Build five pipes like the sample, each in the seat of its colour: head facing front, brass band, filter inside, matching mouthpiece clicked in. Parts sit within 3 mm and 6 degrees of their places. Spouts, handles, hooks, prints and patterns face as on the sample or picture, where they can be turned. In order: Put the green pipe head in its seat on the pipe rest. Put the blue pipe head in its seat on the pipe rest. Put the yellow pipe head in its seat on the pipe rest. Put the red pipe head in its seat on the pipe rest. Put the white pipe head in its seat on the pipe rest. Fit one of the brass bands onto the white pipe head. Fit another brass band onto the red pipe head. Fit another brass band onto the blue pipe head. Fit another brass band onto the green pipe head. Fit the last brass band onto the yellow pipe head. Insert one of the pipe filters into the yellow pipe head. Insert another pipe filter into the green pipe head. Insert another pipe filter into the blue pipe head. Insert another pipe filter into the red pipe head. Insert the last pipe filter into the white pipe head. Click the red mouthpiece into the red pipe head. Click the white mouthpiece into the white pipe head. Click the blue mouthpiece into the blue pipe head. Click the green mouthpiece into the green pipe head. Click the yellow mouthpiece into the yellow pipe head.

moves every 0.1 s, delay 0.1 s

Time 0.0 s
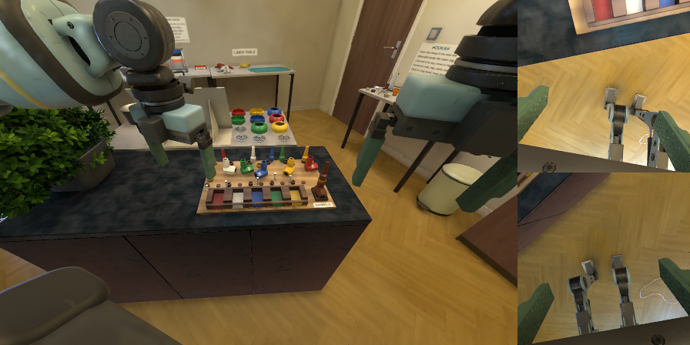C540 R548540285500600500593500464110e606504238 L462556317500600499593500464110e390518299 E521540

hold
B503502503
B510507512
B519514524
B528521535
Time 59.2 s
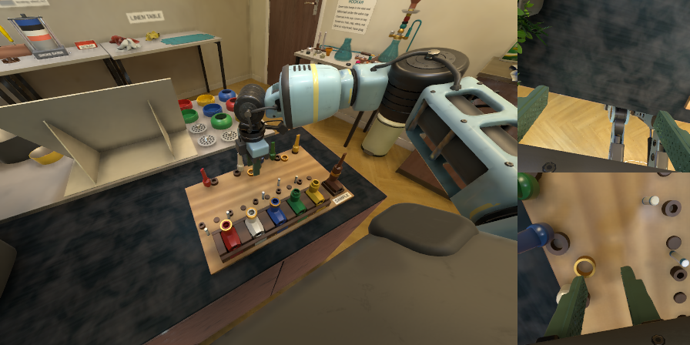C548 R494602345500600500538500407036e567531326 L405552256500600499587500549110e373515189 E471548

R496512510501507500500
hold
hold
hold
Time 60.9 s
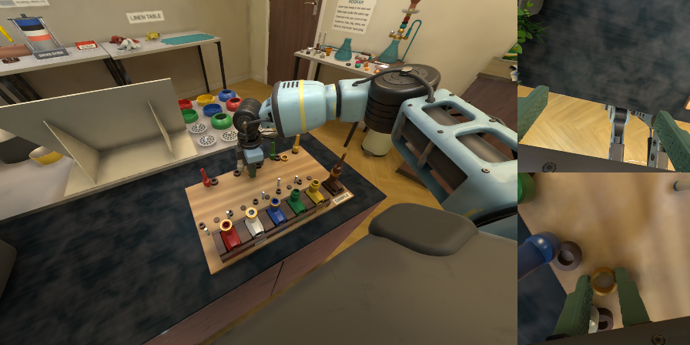C548 R493610348500600500532500405025e564535326 L405552256500600499587500549110e373515189 E471548

R510486489
R516478482
R521473477e527482496
R525471473e531481494
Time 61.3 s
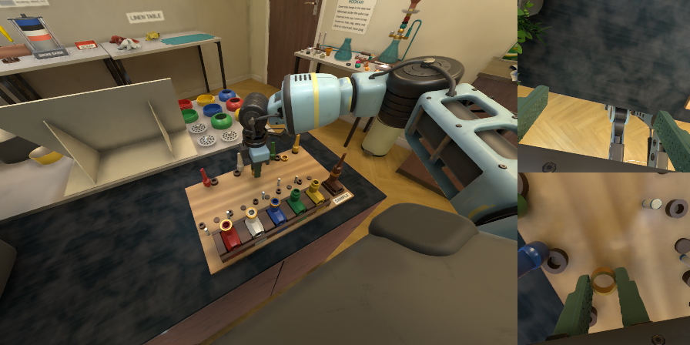C548 R499601341499600501532501405025e573530325 L405552256501600499587500549110e373515189 E471548

R527471471e533483492 Le500499499
R527473471
R527476470
R529478468
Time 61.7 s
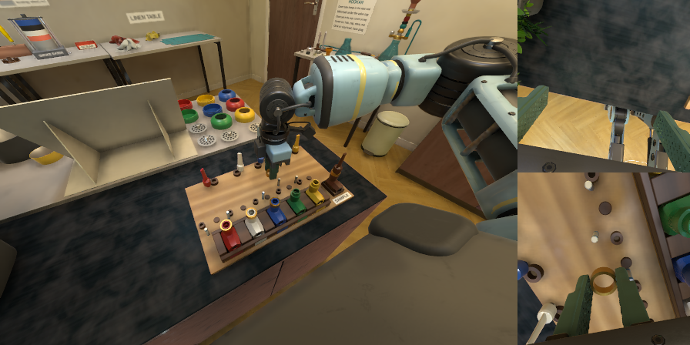C548 R511590328499600501532501405025e588524321 L405553256501600499587500549110e373515189 E471548

R531483467
R528491469e529499488
R523498475e524499489
R515502484
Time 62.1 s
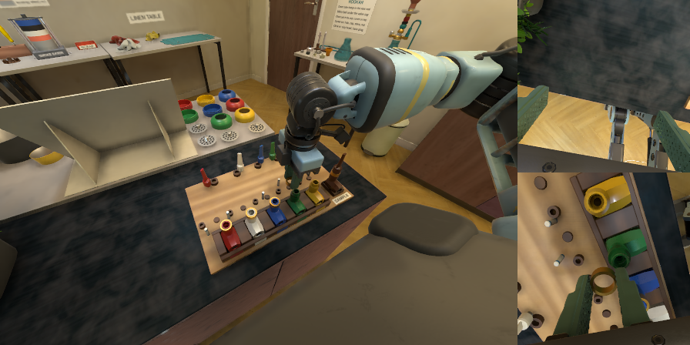C548 R523585315499600501532501405025e600523316 L405552256501600499587500549110e373515189 E471548

R506502493
hold
hold
hold
R500505501
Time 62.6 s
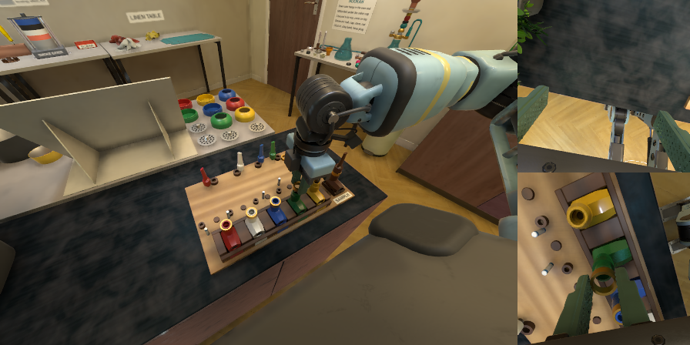C548 R525585313500600500532500405025e602523315 L405552256500600499587500549110e373515189 E471548

R499509501
R499509500
R500508500
R500511500
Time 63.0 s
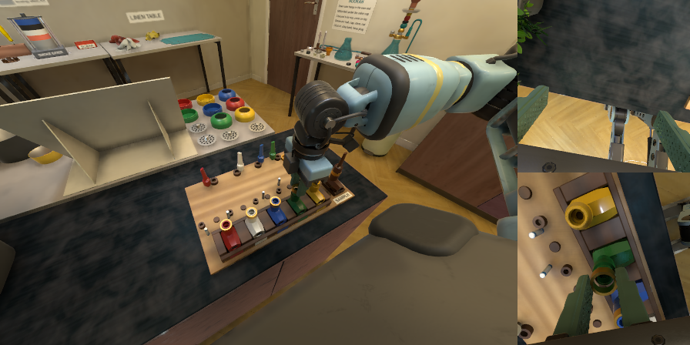C548 R525588313500600500532500405025e601524316 L405552256500600499587500549110e373515189 E471548

R500515500
R500515500
R501516500
hold
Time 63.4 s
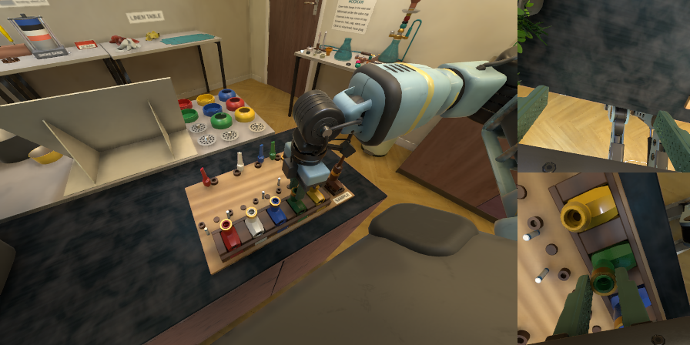C548 R524591314500600501532501405025e601526317 L405552256500600499587500549110e373515190 E471548

R501516500
hold
hold
R502509500
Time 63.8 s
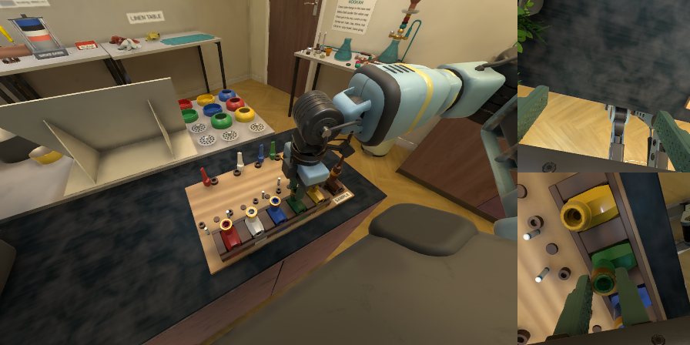C548 R524591314500600501532501405025e601526317 L405552256500600499587500549110e373515190 E471548

R502503500
R501501500
hold
hold
hold
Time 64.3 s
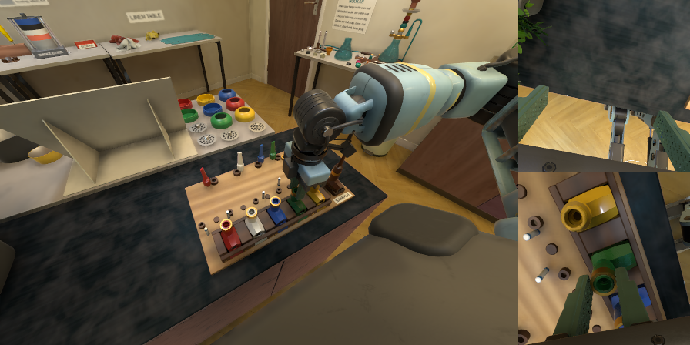C548 R525591313499600500532501405025e601526316 L405552256501600499587500549110e373515189 E471548

R501501500500500500511
hold
hold
hold
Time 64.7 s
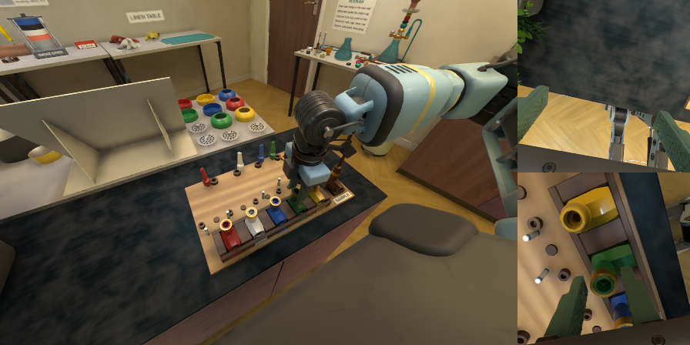C548 R525591313499600500532501405036e601526316 L405552256500600499587500549110e373515189 E471548

R500498500
R500488502
R500479507e501488497
R499483522500502500500
R499494537500504500500
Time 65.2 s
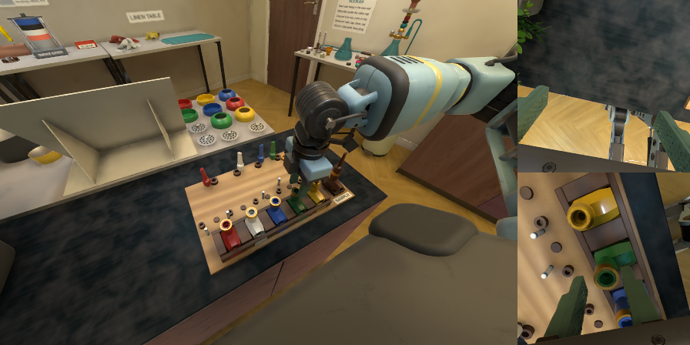C548 R525586316499600501532501405036e602523315 L405552256500600499587500549110e373515189 E471548

R500506545500504500500
R500512545500504500500
R500516543500504500500
R499518543500504500500e487504507
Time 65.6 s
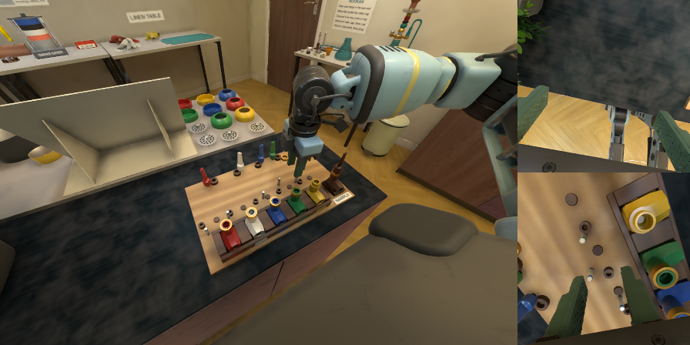C548 R524588335499600500525500403036e599526317 L405552256500600499587500549110e373515189 E471548

R499520543501504500500
R499521542501504500500
R500523541501504500500
R500522539501503500500
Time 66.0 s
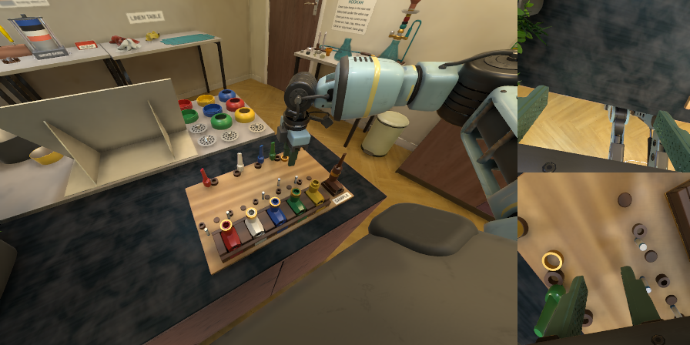C548 R524598354499600500519500402036e592530321 L405553256500600499587500549110e373515189 E471548

R500519532501503500500
R499515523
R499508512
R499503504500500500500
